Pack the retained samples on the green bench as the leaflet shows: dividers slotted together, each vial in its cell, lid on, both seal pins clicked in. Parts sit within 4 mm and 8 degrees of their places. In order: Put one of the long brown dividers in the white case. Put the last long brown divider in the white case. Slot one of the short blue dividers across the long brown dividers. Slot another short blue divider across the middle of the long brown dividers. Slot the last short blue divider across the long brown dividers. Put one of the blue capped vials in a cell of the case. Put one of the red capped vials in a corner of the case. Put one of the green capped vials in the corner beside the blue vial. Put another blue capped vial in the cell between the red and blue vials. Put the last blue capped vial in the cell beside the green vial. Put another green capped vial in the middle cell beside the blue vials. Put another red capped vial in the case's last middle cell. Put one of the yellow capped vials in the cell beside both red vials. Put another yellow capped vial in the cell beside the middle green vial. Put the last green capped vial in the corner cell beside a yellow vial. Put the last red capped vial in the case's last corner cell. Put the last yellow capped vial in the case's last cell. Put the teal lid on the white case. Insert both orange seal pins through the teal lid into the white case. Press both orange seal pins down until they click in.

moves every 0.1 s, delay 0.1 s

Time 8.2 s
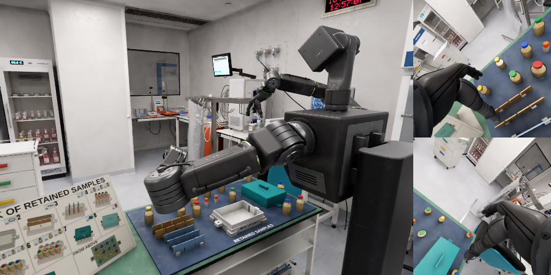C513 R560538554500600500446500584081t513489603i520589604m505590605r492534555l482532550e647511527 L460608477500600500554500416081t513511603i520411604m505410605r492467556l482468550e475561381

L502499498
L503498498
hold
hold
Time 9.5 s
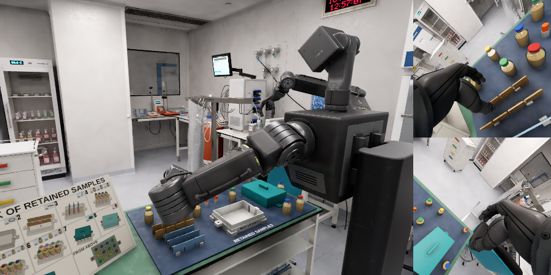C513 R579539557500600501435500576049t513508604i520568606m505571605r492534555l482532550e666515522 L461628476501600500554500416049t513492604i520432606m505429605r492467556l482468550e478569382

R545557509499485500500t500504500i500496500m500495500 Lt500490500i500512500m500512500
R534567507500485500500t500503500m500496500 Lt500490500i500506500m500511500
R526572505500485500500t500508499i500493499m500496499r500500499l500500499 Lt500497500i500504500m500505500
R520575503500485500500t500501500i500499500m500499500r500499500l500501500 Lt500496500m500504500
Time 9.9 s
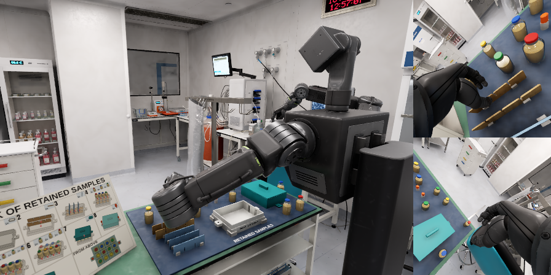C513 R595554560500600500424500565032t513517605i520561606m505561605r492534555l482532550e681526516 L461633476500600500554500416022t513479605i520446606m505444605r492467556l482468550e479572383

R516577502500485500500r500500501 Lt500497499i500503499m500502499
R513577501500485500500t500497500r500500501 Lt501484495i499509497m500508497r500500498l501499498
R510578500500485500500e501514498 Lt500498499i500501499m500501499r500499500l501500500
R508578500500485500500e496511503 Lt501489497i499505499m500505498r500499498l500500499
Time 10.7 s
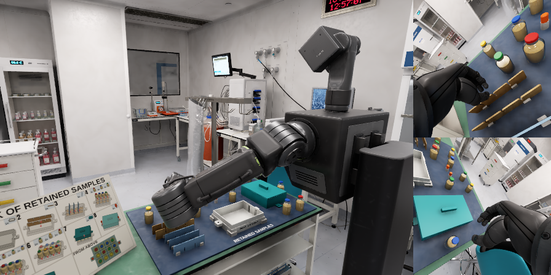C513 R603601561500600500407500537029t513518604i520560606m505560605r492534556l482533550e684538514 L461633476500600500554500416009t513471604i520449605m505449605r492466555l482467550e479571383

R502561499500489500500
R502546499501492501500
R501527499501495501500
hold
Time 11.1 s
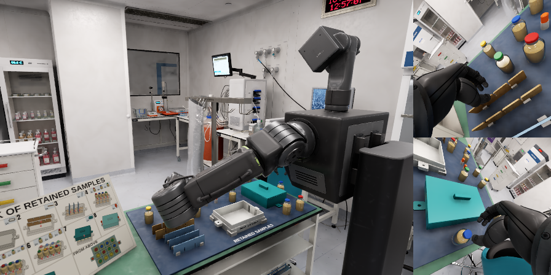C513 R603622561500600499403500524029t513518604i520560606m505560605r492534556l482533550e679544518 L461633476500600500554500416014t512474604i520448606m505447605r492466556l482467550e479571383

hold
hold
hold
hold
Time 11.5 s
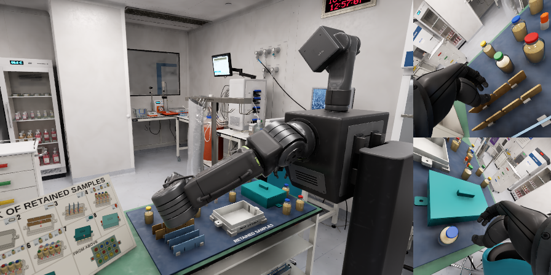C513 R603625561499600500402500522029t513518604i520560606m505560605r492534556l482533550e678545519 L461633476500600500554500416014t512474604i520448606m505447605r492466556l482467550e479571383

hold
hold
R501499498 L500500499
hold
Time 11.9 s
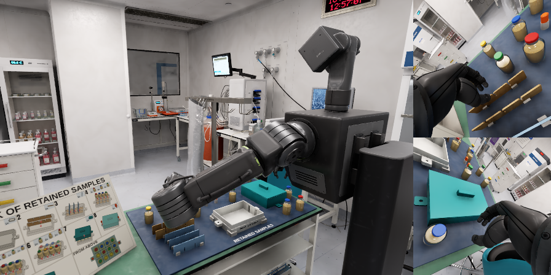C513 R603625561500600500402500522029t513518604i520560606m505560605r492534556l482533550e678545519 L461633476500600500554500416014t512474604i520448606m505447605r492466556l482467550e479571383

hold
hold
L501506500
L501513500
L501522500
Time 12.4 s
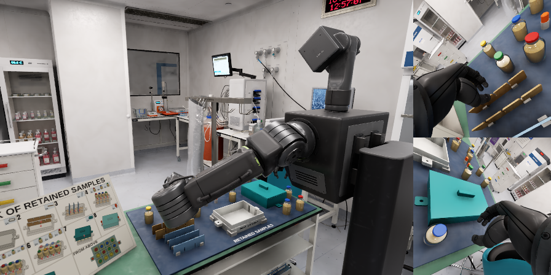C513 R603625561500600500402500522029t513518604i520560606m505560605r492534556l482533550e678545519 L461634476500600500554500416014t512474604i520448606m505447605r492466556l482467550e479572383

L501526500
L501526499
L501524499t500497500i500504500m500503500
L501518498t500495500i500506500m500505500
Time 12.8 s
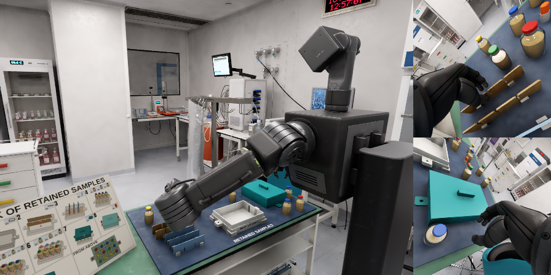C513 R603625561500600500402500522029t513518604i520560606m505560605r492534556l482533550e678545519 L461641477500600500554500416014t512474604i520448606m505447605r492466556l482467550e481575385

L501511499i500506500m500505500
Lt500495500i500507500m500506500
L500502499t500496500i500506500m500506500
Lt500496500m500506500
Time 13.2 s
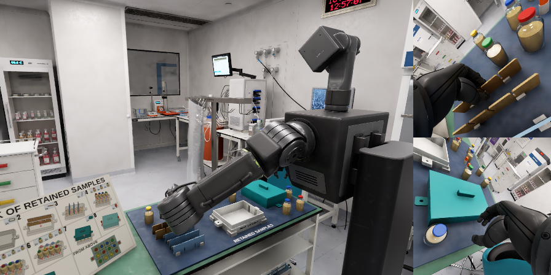C513 R603625561500600500402500522029t513518604i520560606m505560605r492534556l482533550e678545519 L461646477500600500554500416004t512469604i520453606m505452606r492466556l482467550e482578386

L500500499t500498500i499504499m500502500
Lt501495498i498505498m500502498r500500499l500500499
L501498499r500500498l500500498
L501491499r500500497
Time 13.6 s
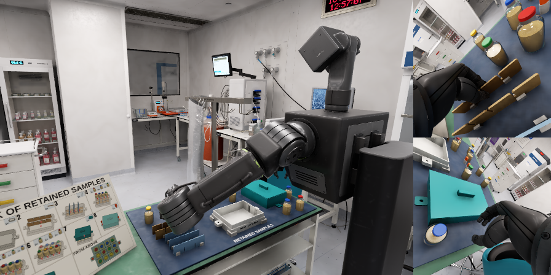C513 R603625561500600500402500522029t513518604i520560606m505560605r492534556l482533550e678545519 L461646477500600500554500416000t512468605i520456606m505455606r492466555l482467550e482578386

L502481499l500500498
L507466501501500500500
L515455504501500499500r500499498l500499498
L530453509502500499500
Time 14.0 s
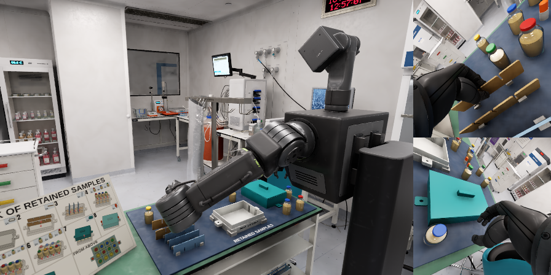C513 R603625561500600500402500522029t513518604i520560606m505560605r492534556l482533550e678545519 L462640477500600500554500416000t512468604i520457606m506455605r492467553l482467548e481576385

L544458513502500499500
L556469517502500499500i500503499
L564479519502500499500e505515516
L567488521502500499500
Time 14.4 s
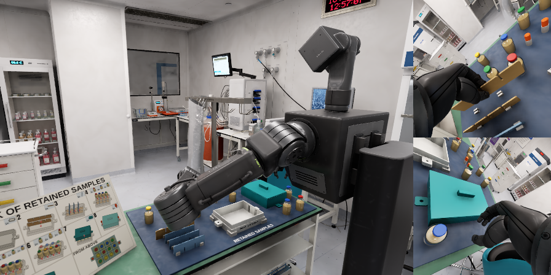C513 R603625561500600500402500522029t513518604i520560606m505560605r492534556l482533550e678545519 L475628481501600502554502416000t512468604i520457606m506455605r492466551l482466546e480574384

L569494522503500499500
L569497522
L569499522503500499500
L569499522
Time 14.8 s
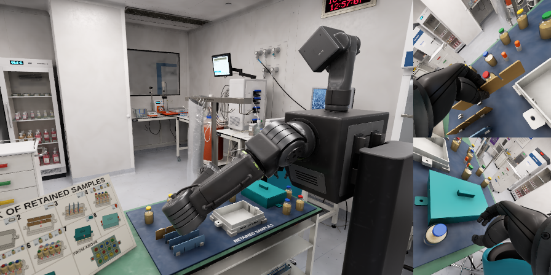C513 R603625561500600500402500522029t513518604i520560606m505560605r492534556l482533550e678545519 L496626487501600504554503416000t512468604i521457606m506455605r492466551l482466546e484582391

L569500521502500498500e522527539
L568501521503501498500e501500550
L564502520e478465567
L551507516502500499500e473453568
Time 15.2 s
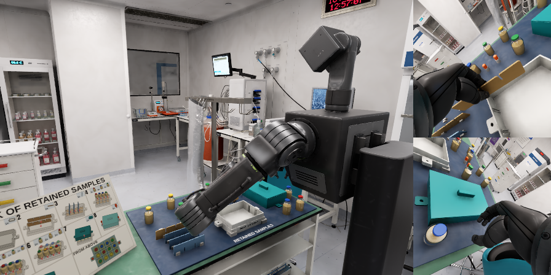C513 R604625561500600500402500522029t513518604i520560606m505560605r492534556l482533550e678545519 L518626493503600507554504416000t512468604i521457606m506455605r492466551l482466546e491590402

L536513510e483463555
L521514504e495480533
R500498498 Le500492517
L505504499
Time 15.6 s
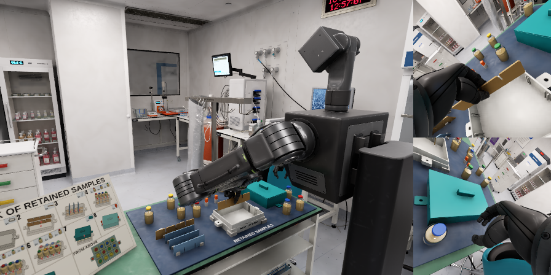C513 R603625561500600500402500522029t513518604i520560606m505560605r492534556l482533550e678545519 L530629497503600508554505416000t512468604i521457606m506455605r492466551l482466546e485579420

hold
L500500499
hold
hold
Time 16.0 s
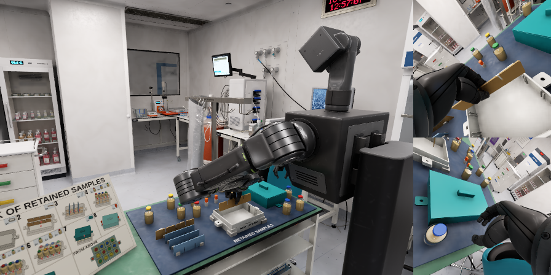C513 R604625561499600500402499522029t513518604i520560606m505560605r492534556l482533550e678545519 L531630496504600508554505416000t512468604i521457606m506455605r492466551l482466546e486579422

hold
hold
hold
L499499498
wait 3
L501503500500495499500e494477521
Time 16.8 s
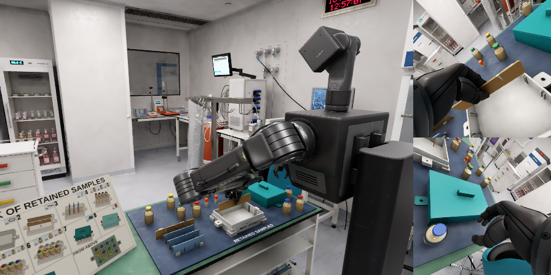C513 R604625561499600500402499522029t513518604i520560606m505560605r492534556l482533550e678545519 L531630496504600508554505416000t512468604i521457606m506455605r492466551l482466546e486579422

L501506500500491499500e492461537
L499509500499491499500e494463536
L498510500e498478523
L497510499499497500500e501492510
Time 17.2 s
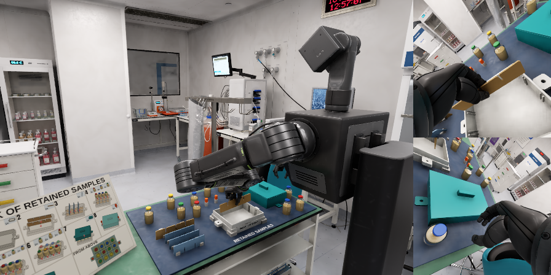C513 R604625561500600500402500522029t513518604i520560606m505560605r492534556l482533550e678545519 L531632497504600508559504420000t512468604i521457606m506455605r492466551l482466546e484571429

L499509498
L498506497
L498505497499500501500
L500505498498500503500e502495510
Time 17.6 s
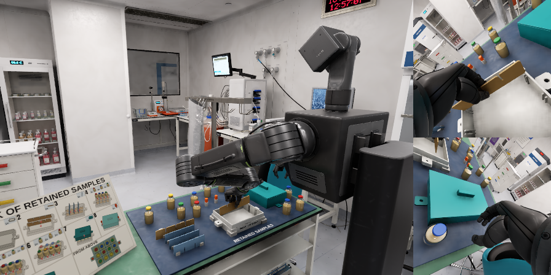C513 R604625561499600500402499522029t513518604i520560606m505560605r492534556l482533550e678545519 L531635497504600508561503421000t512468604i521457606m506455605r492466551l482466546e485569432

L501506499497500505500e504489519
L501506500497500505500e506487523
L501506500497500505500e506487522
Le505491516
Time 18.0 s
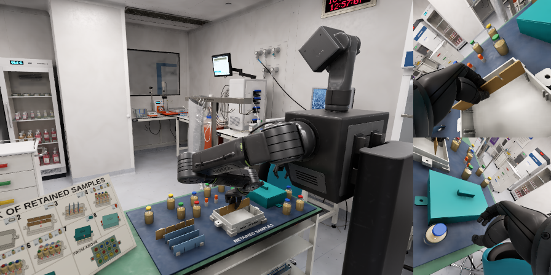C513 R604625561499600500402500522029t513518604i520560606m505560605r492534556l482533550e678545519 L531637497500600505561504421000t513468604i521457606m506455605r492466551l482466546e486567436

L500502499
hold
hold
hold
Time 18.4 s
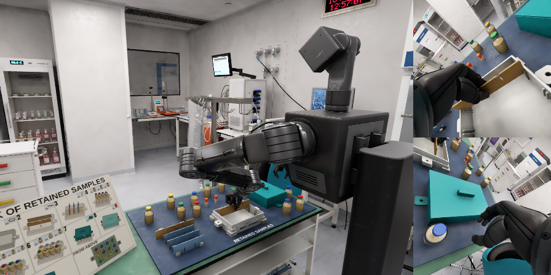C513 R604625561499600500402499522029t513518604i520560606m505560605r492534556l482533550e678545519 L531638497497600504561504421000t513468604i521457606m506455605r492466551l482466546e487565439

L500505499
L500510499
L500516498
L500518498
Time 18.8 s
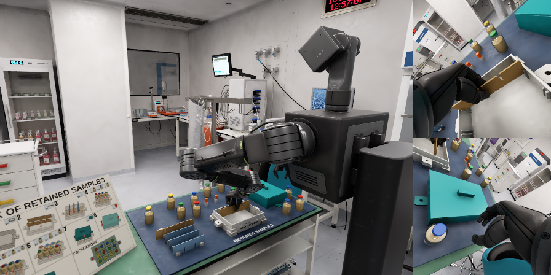C513 R604625561499600500402499522029t513518604i520560606m505560605r492534556l482533550e678545518 L531639497497600504561504421000t513468604i521457606m506455605r492466551l482466546e487566439

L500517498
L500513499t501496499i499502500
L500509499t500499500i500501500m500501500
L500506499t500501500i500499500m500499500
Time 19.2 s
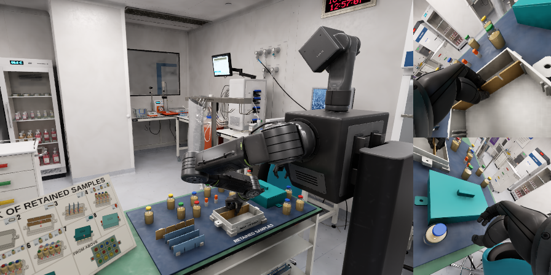C513 R604625561499600500402499522029t513518604i520560606m505560605r492534556l482533550e678545519 L531645497497600503561504421000t513468604i521456606m506455605r492466551l482466546e489569439

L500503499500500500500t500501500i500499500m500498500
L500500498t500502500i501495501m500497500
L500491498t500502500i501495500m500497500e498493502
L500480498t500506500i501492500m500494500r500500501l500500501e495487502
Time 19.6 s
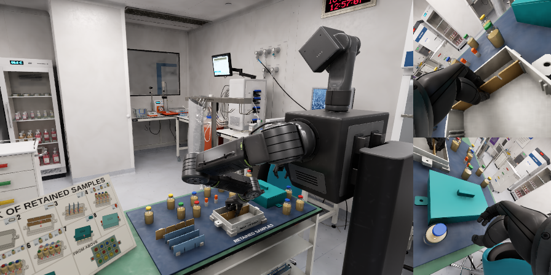C513 R604625561499600500402499522029t513518604i520560606m505560605r492534556l482533550e678545519 L531646497497600503561504421003t512470605i521456606m506453605r492466551l482466546e489570439

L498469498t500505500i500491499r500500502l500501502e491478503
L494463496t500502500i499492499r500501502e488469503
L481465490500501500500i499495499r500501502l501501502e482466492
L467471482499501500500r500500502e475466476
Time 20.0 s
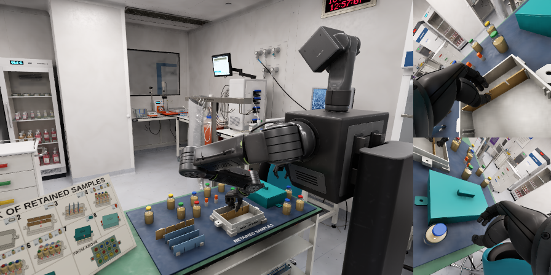C513 R604625561499600500402499522029t513518604i520560606m505560605r492534556l482533550e678545519 L530637497497600504561504421014t512474605i520448605m506448605r492466553l482467548e487564440

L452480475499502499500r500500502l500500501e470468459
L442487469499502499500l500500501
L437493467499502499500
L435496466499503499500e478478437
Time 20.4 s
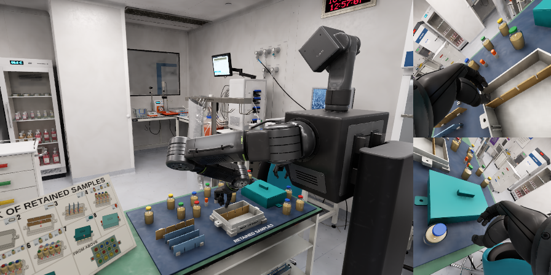C513 R604625561499600500402499522029t513518604i520560606m505560605r492534556l482533550e678545519 L516631490498600503560503420014t512474605i520447605m506447605r492466555l482467550e478554430

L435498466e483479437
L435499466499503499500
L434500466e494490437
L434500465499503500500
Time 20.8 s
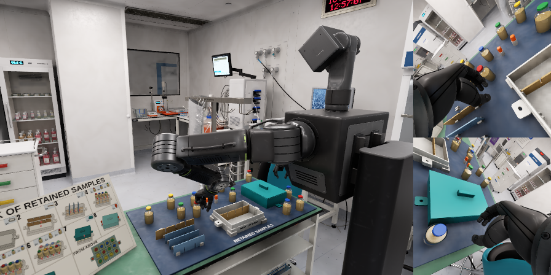C513 R604625561499600500402499522029t513518604i520560606m505560605r492534556l482533550e678545519 L495630481499600502557502418014t512474605i520447605m506447605r492466555l482467550e471548411

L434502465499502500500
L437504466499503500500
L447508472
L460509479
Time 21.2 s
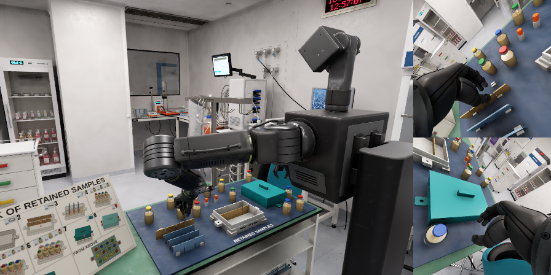C513 R603625561499600500402499522029t513518604i520560606m505560605r492534556l482533550e678545519 L475631472500600501555501416014t512474605i520447605m506447605r492466555l482467550e470545393

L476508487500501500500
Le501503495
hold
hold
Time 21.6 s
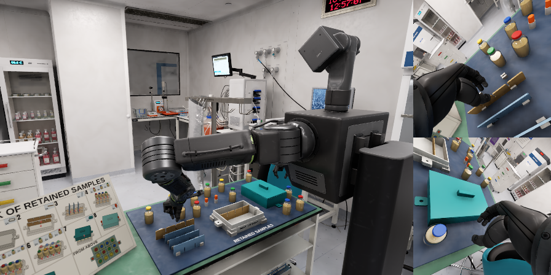C513 R603625561500600500402500522029t513518604i520560606m505560605r492534556l482533550e678545519 L467634468500600500554500416014t512474605i520447605m506447605r492466555l482467550e470545388

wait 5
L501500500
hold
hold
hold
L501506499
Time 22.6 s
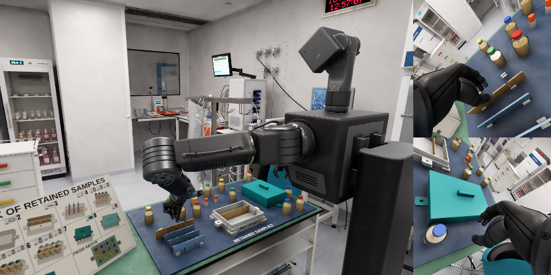C513 R603625561500600500402500522029t513518604i520560606m505560605r492534556l482533550e678545518 L467634468500600500554500416014t512474605i520447605m506447605r492466555l482467550e470545388

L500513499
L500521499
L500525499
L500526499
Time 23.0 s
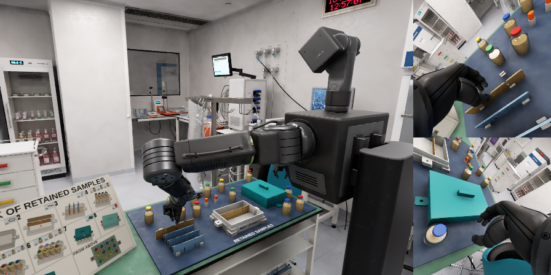C513 R603625561500600500402500522029t513518604i520560606m505560605r492534556l482533550e678545518 L466637468500600500554500416014t512474605i520447605m506447605r492466555l482467550e470547389

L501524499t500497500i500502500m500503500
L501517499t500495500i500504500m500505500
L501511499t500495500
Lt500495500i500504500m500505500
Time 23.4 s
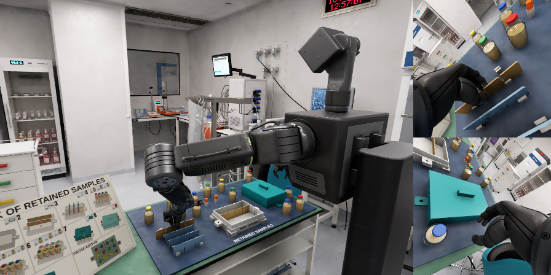C513 R603625561500600500402500522029t513518604i520560606m505560605r492534556l482533550e678545518 L466645468500600500554500416010t512472605i520449605m506450605r492466555l482467550e471551392

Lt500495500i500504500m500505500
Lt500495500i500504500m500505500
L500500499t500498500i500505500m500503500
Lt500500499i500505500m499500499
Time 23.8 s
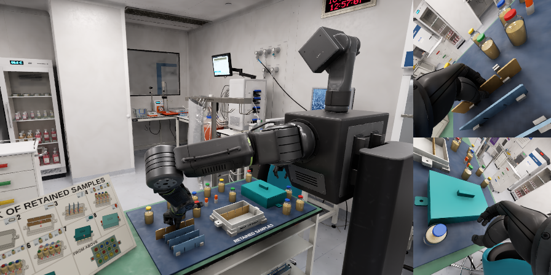C513 R603625561500600500402500522029t513518604i520560606m505560605r492534556l482533550e678545518 L466646468500600500554500416001t512467605i520453605m506454606r492466555l482467550e471552392

L500499499t501494498i499501499m499503498
L501492499t501491497m499504498r500500498l500500499
L502481499t501491498m500503499l500500498
L507466501t501493498r500500497
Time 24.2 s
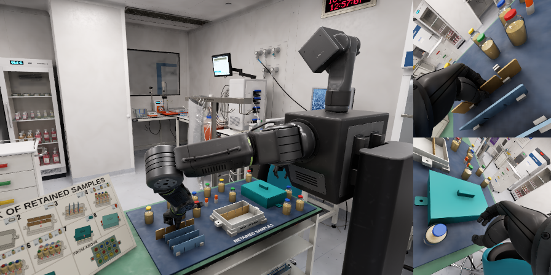C513 R603625561500600500402500522029t513518604i520560606m505560605r492534556l482533550e678545518 L466646468500600500554500416000t512467605i520455605m505455605r492466555l482467550e471552392

L516455504501500499500i500502499m500504498l501500498
L531453508502500499500e499481492
L546458513t500495498i500503499r500499499l500499499e499489502
L557469516502500499500e498497512
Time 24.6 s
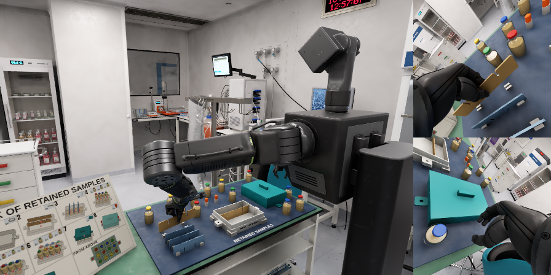C513 R603625561500600500402500522029t513518604i520560606m505560605r492534556l482533550e678545518 L470634469500600501554501416000t513466605i520453605m506455606r492466552l482467547e471547388

L564480519502500499500e497504524
L568489520502500499500e497510535
L569494520502500499500e498513543
L570497521503500499500e500517548
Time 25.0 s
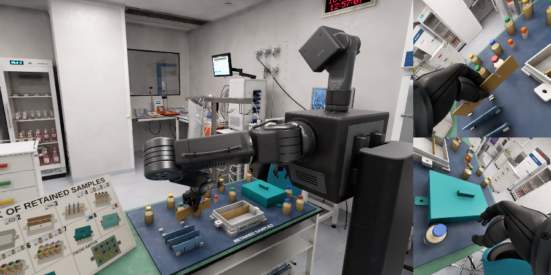C513 R603625561500600500402500522029t513518604i520560606m505560605r492534556l482533550e678545519 L488626474501600503554502416000t513466605i520454605m506455605r492466552l482466547e470547393

L570498520e505522554
L571500520503500498500e509523558
L571501520
L570503520503500498500
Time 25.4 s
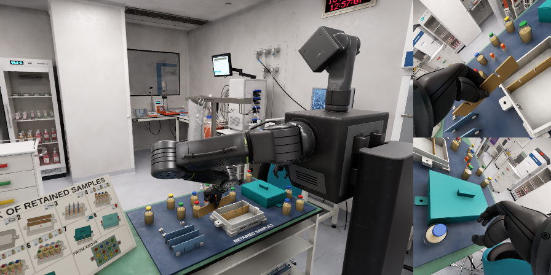C513 R603625561500600500402500522029t513518604i520560606m505560605r492534556l482533550e678545519 L510626480502600505554504416000t513466605i520454605m506455605r492466552l482466547e472553409

L568505520e525509576
L556509516e527495575
L541512511502501500500t499494499m500503499r500500499l500500499e525488564
L523510506e517491539
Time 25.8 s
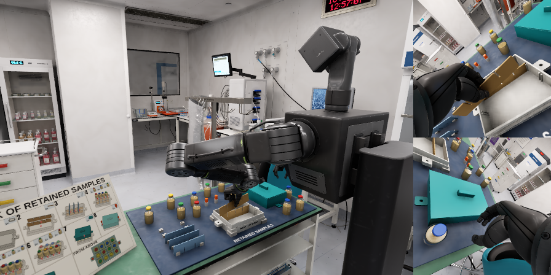C513 R604625561500600500402500522029t513518604i520560606m505560605r492534556l482533550e678545519 L531627486504600508554505416000t513466605i520454605m506455605r492466552l482466547e479558430

Le510495520
L503502499
hold
hold
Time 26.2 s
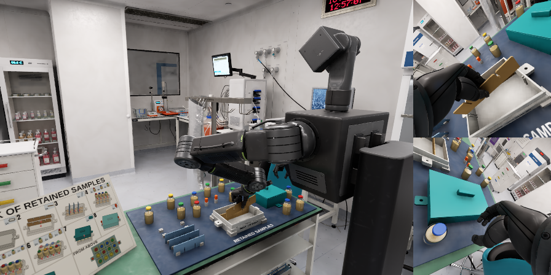C513 R604625561499600500402499522029t513518604i520560606m505560605r492534556l482533550e678545519 L537630487503600509554506416000t512466605i520454605m506455606r492466551l482466546e484555440

hold
L500503499496502501500
L501506499493503503500
L501509499493503503500
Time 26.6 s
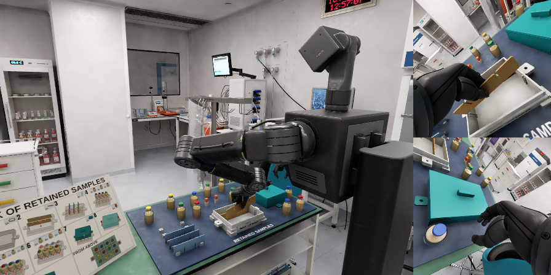C513 R604625561499600500402499522029t513518604i520560606m505560605r492534556l482533550e678545519 L537630487503600508553505416000t512466605i520454605m506455606r492466551l482466546e484555440

L501509499
L500510499
L499509498
L499507498
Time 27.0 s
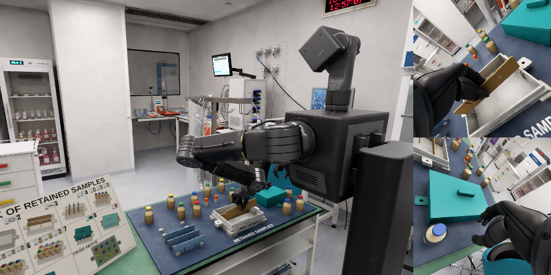C513 R604625561499600500402499522029t513518604i520560606m505560605r492534556l482533550e678545519 L537633487501600502551502414000t512466605i520454605m506455606r492466551l482466546e486556442

L498505498499500501500e502500503
L499505498498500503500e505497509
L500506499497500505500e509496515
L502507499497500505500e510495517
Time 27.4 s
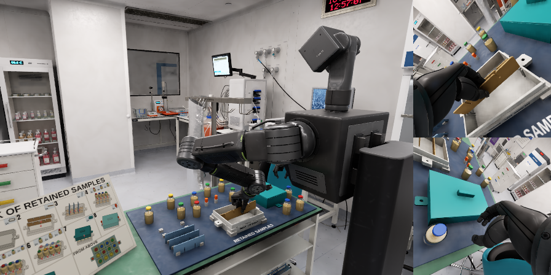C513 R604625561499600500402499522029t513518604i520560606m505560605r492534556l482533550e678545519 L537635487500600501551501414000t512466605i520454605m506455606r492466551l482466546e486556443

L501507500497500505500e511495517
Le508496512
L500502499
hold
